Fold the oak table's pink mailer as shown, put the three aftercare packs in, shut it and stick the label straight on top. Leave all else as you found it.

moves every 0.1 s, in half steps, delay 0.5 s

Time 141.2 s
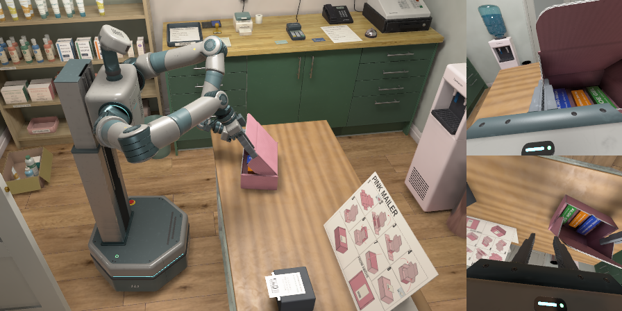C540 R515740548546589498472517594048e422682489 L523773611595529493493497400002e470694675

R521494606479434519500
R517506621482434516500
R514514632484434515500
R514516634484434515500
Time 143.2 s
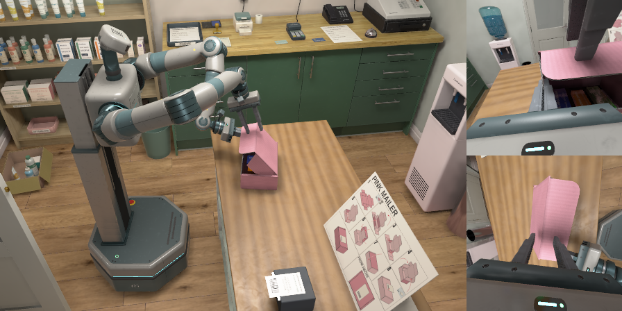C540 R518755594527596497404527510048e453677525 L523773610596529493493498400002e471694674

R476466504498502482500
R485474503
hold
hold
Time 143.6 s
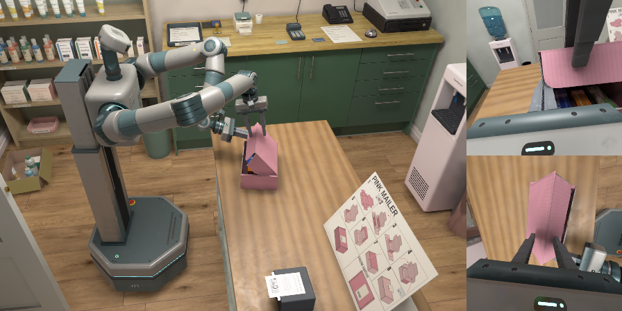C540 R518757594523597497403523510048e454679527 L523773610596528493493498400002e470694674

hold
L498498501500500500500
hold
hold
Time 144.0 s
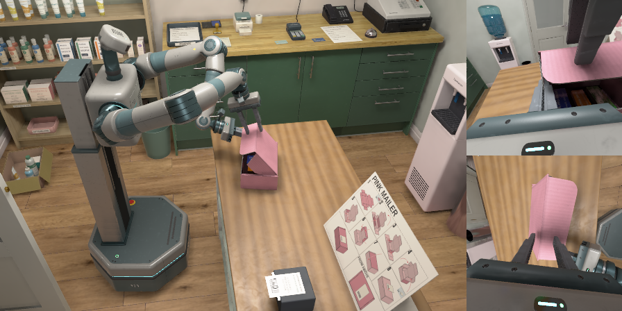C540 R516753594531595496405531510048e451675525 L523773610595529493493498400002e470694675

hold
hold
hold
hold
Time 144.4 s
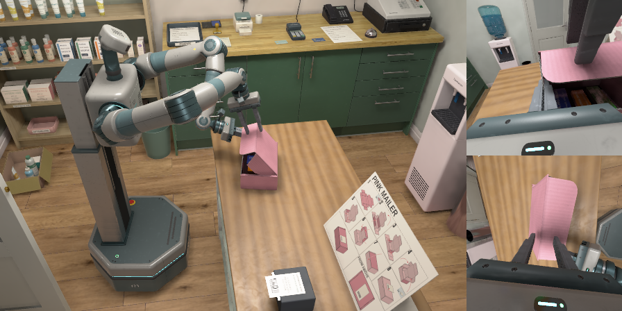C540 R515753594530595496405531511048e451675525 L523773610595529493493498400002e470694674

hold
L497498502500500500512
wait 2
L499498503
L495496503
L470490505498500504500e507514522
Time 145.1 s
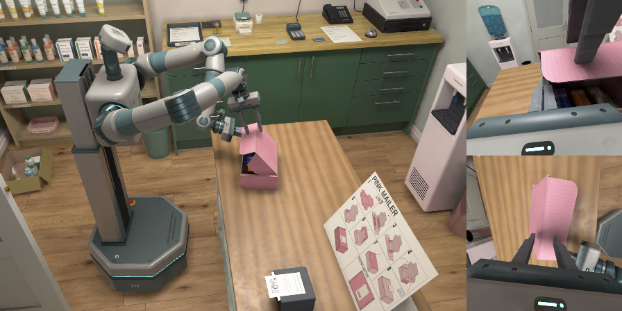C540 R516753594530595496405531511048e451675525 L523773610595529493493498400014e470694674

L441482508e508512526
L424476516499504506500e504500531
L427476524502510506500e498482537
L449484538505520511500e494464571
L477496549506528517500e489458608
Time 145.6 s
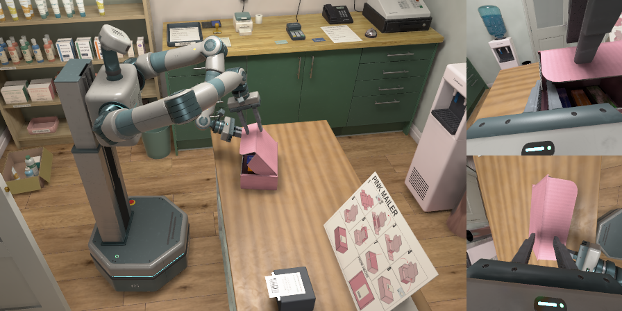C540 R516753594530595496405531511048e451675525 L522773610595530493493498400014e471694675

L513508546508532519500e488464620
L544516531506528517500e490482605
L565528508505518511500e500508562
L573538491e515544533
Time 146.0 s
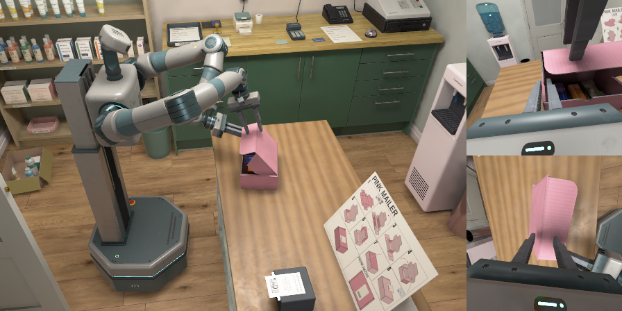C540 R516752594531595497405531511048e451675525 L511770613594534489489498401014e471692681

L553550487501504502500e525574520
L529554493e525576512
L509542499e517558508
Le509534503
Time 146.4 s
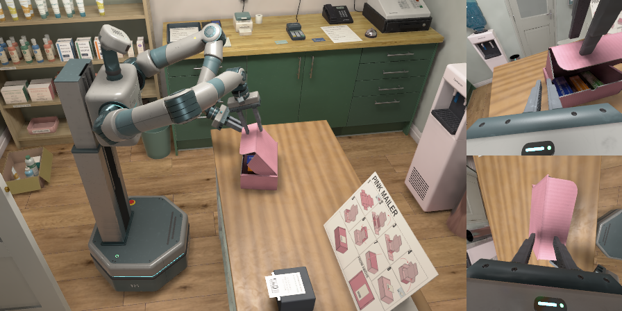C540 R516752594531595496405531511048e451675525 L516772619587543476474500404014e469688698

hold
hold
hold
hold
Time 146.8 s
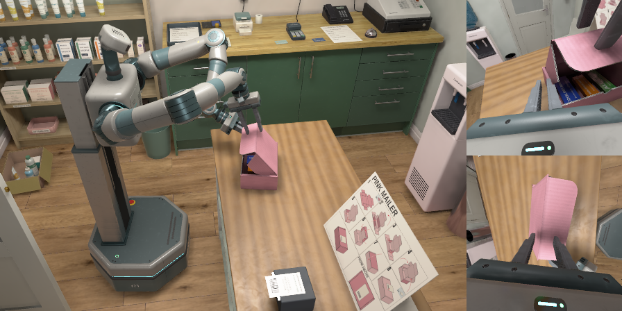C540 R515752594531595496405531511048e451675525 L522778617587542475472500404014e472697701

R493512497499496496500
R487524494500494488500
R482538490499494484500
R485542488499494484500
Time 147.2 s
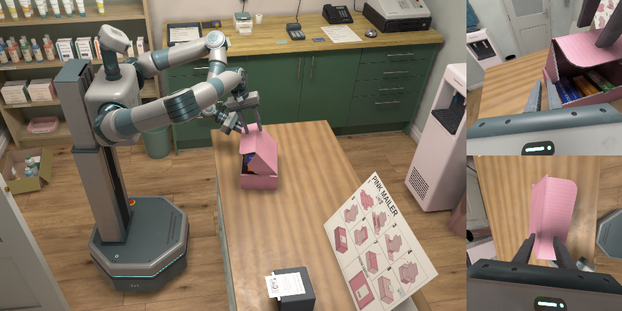C540 R515752594531595496405531511048e451676525 L522778617587541474472499404014e473699701

R491546489497496485500
R497550492498498487500
R503552493498500489500
R508554495499500491500
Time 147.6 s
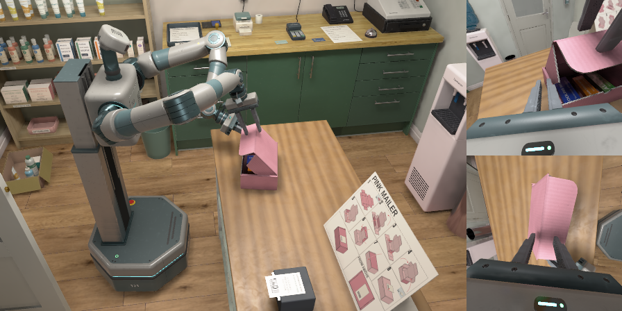C540 R513756594536593497407536508048e450676523 L522778617587541474472499404014e473699702

R508552495498500489500e514520503
R508554495498500487500e515520505
R502552496498500482500
R499552496497500481497
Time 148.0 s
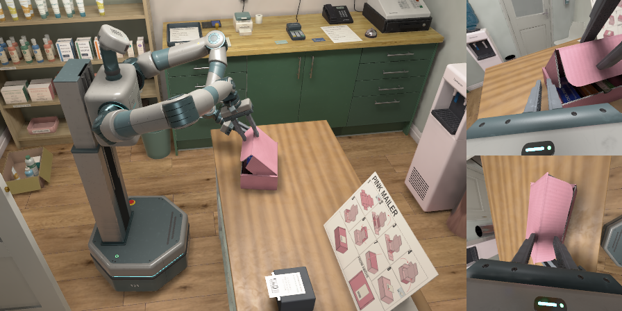C540 R512762593542591497410542507048e451679520 L522778617587541474472499404014e473699702

R499540496497500485496
R502526496497500492509
hold
hold
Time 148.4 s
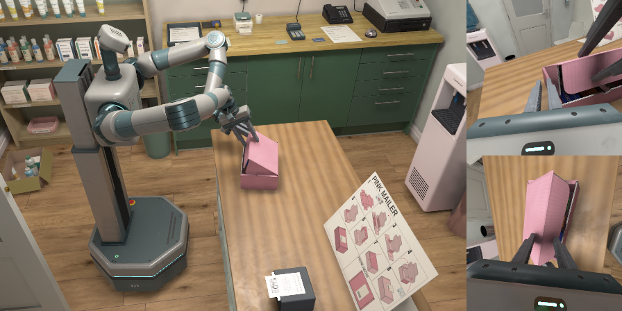C540 R512769593549587497413549507049e452682520 L522778617587541474472499404014e473699701

hold
hold
hold
hold
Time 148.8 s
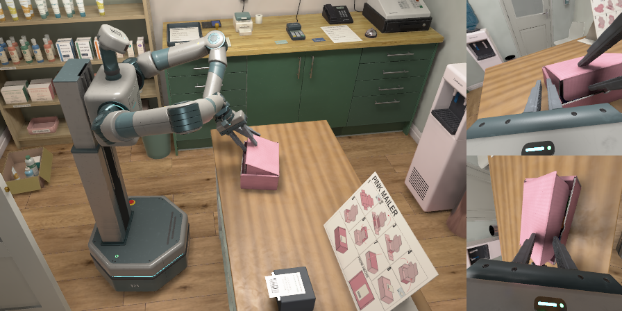C540 R512774593554584496416554506048e454684521 L522778617587541474472499404014e473699701

R495506496500500514507 L489484509505494508500
R486510497502500529500 L479448519506490513500e477432501
R479514497503502541500 L472432535508486523500
R473510499503500546500 L471428550509486532500
R476512499503500548497 L476446561510486541500
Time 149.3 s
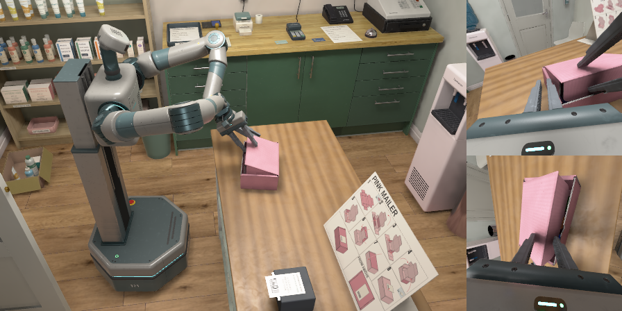C540 R512774593554584496416554506048e454684521 L522778617587541474472499404014e473699701

R481514500502500551500 L482460564508488545500e450416554
R487518502503500553500 L488468565507488548500e450424552
R488522500502500551500 L488468565507488548500e452434548
R491524501503500548500 L488468565507488548500e456448543
